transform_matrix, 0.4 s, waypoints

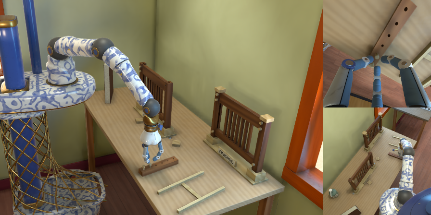R 387 -489 769, 0 0 -100, 25 -97 0, 21, tips 0 -19 147, 16 10 146, -16 9 147. Base. Camera 6 -1686 1635, 30 85 -44, 95 -32 4
matrix: 0.967 0.254 0.003 0.387 0.255 -0.967 -0.004 -0.489 0.002 0.005 -1.000 0.769; gripper: 0.021; thumb: 0.000 -0.019 0.147; index: 0.016 0.010 0.146; middle: -0.016 0.009 0.147
base: 0.000 0.000 0.000

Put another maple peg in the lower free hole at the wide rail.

matrix: 0.967 0.255 0.004 0.390 0.255 -0.967 -0.007 -0.488 0.002 0.008 -1.000 0.743; gripper: 0.022; thumb: 0.000 -0.018 0.146; middle: -0.017 0.010 0.146
